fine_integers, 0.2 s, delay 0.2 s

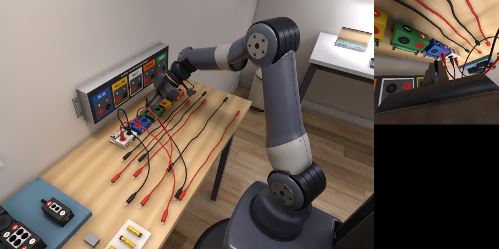R 595 -67 87, 38 56 -74, -84 55 -2, 10. Base. Camera 146 486 625, 35 -67 -66, -86 -51 7
59508,-6652,8747,-11711,21509,4352,1035,0,0,0

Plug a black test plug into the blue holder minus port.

60241,-5516,7170,-11358,21251,4684,44,2,1,-1
